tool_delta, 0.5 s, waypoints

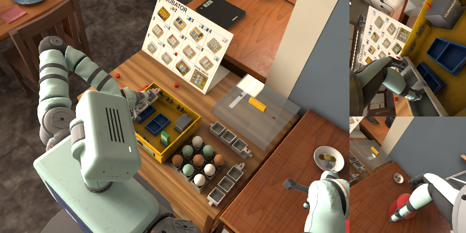R 359 768 275, 0 100 0, 67 0 74, 81, tips 13 -10 103, 18 89 104, 3 90 105. L -141 1068 752, -22 96 20, -68 0 -74, 70, tips 13 1 105, 18 -82 106, 4 -82 105. Base. Camera 1999, 0 84 55, 100 0 0

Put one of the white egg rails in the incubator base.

R500500499500500500500 L504501501500500500486t501481500i500512501m499506500 B500500500
